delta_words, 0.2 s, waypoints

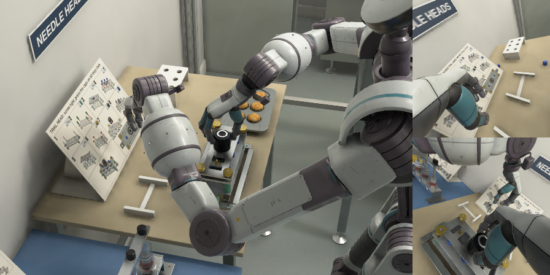R 21 1176 1424, -1 100 -1, -100 -2 -8, 46, tips 21 24 153, 34 90 155, 9 91 154. L -231 1156 1440, 0 100 0, 61 0 -80, 38, tips 21 -29 153, 34 -87 154, 9 -87 154. Base. Camera 1349, -2 64 77, 100 3 0

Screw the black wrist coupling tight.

R up 2 cw 13 close 14t502517497i498490498m500490497 L near 1 open 1t500500500i499500500m500500500 B499500500
